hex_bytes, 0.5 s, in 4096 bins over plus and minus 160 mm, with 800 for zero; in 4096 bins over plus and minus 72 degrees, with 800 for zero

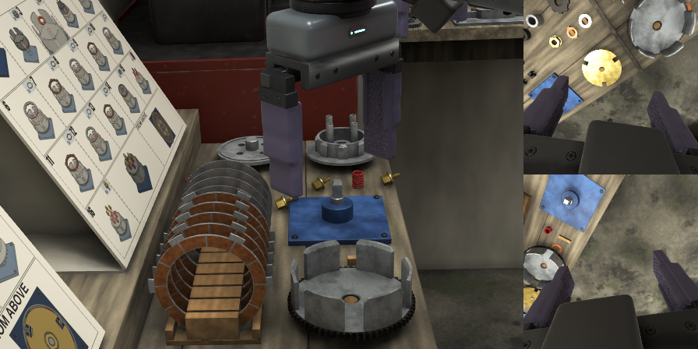R 180 211 925, 0 100 0, 77 0 64, 94. L 47 248 599, 0 100 0, 77 0 64, 94. Base. Camera 468, -2 40 92, 100 5 0

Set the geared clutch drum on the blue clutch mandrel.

800800800800800800000800800800800800800000AAD145A06
